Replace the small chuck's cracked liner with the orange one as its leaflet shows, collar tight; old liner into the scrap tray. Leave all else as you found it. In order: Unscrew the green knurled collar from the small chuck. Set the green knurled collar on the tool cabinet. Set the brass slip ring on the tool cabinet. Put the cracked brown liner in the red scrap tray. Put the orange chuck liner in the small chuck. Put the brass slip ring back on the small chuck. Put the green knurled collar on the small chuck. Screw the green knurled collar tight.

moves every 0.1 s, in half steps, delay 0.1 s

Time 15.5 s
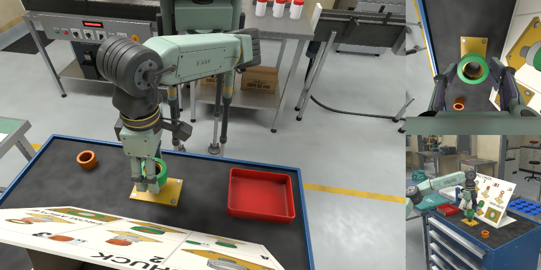C545 R476607327500600500469500405068e526574397

R500502500499626498500
R500500500500624500500
R500500500500622500500
R500500500500622500500
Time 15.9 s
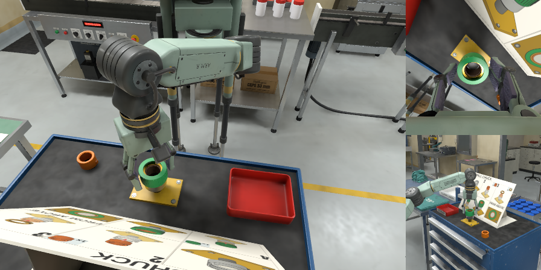C545 R476607327500600500406500465068e526577396

R500500500500624500500
R500502500500624500500
R500500500500624500500
R500500500500626500500
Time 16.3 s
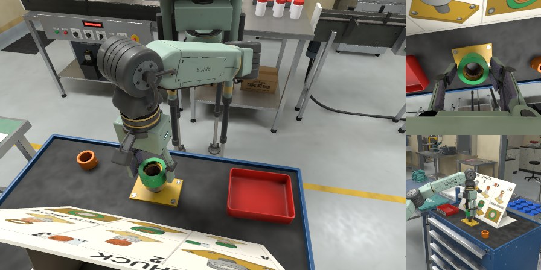C545 R476607327500600500409500541068e527579395

R500500500500624500500
R500502500500624500500
R500500500500624500500
R500500500500626500500
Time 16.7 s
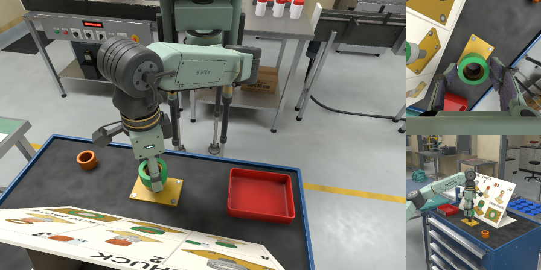C545 R476607327500600500486500599068e526582393

R500500500500624500500
R500500500500624500500
R500500500500622500500e501494504
R500500500498626501500
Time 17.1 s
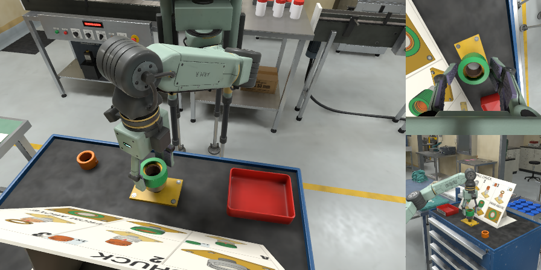C545 R476607327500600501568500573068e526583393

R500500500500624500500
R500500500500624500500
R500500500500624500500
R501500502500616500478
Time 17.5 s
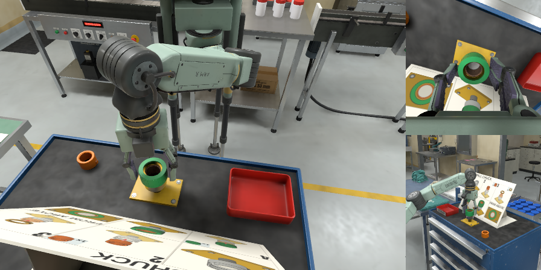C545 R476607327500600500600500503068e526583393

R500500500500574500500
R499502498500528500500
hold
R500500500
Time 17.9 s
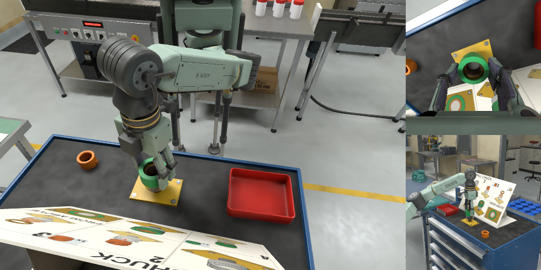C545 R476607327500600500587500450058e526584392

hold
hold
hold
hold
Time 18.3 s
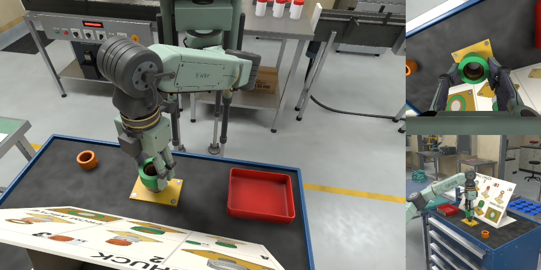C545 R476607327500600500587500450057e526584392

hold
R500500500500450500500
R500500500500402500500
R500500500500378500500
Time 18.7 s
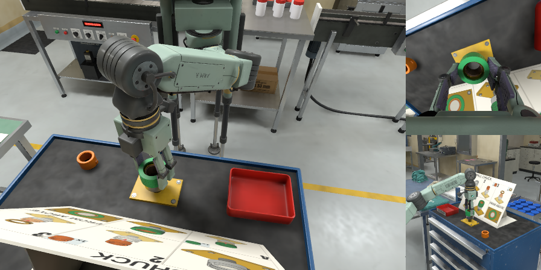C545 R476607327500600500596500471057e526583393

R500500500500376500500
R500500500500374500500
R500500500500376500500
R500500500500376500500
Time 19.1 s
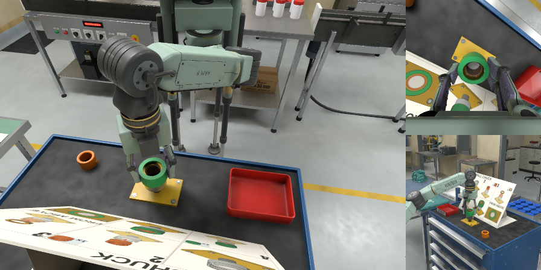C545 R476607327500600500583500556057e526581394

R500500500500378500500
R500500500500376500500
R498500501500376500500
R498500501500376500500
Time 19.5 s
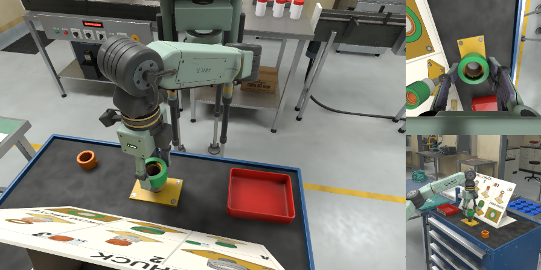C545 R476607327500600500510500600057e527579395

R498500501500376500500
R498500501500374500500
R498500501501376502500
R498500501501376502500
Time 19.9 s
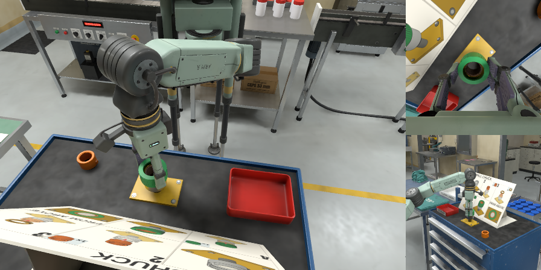C545 R476607328500600500429500571057e527576396

R497500500500376500500
R497500500500376500500
R497500500498378501500
R497500500498378501500
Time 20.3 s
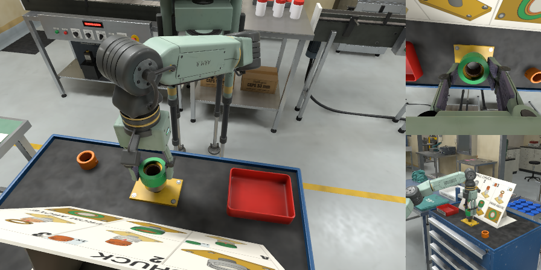C545 R476607328500600500400500500057e526574397

R499500498498380501500
R499500498498376501500e501496502
R499500498498378501500e503506498
R499500498498374501500
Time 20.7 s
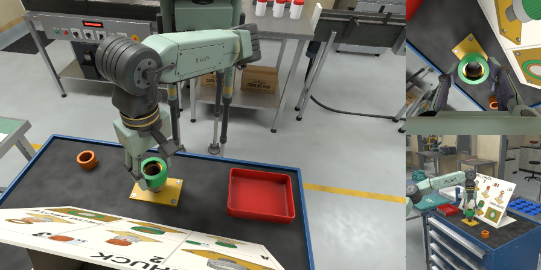C545 R476607328501600500444500417057e525572398

R499500498498376501500e500498500
R499500498498376501500e502500499
R499500498498386501500
R499500498498420501500
